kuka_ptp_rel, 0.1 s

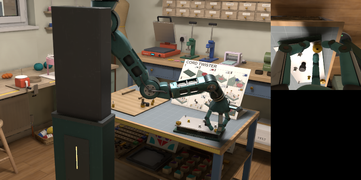R joints 70 28 76 19 -69 150, 291 -475 56, 0 0 -100, -75 66 0, 36, tips 0 -26 153, 23 13 152, -23 13 152. Torso joints 767. Base. Camera -1104 -643 651, 88 37 -29, 40 -92 2

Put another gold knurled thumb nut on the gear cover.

PTP_REL {A1 0.16, A2 -0.08, A3 2.07, A4 -0.44, A5 -1.78, A6 1.03}
GRIP(36.4)
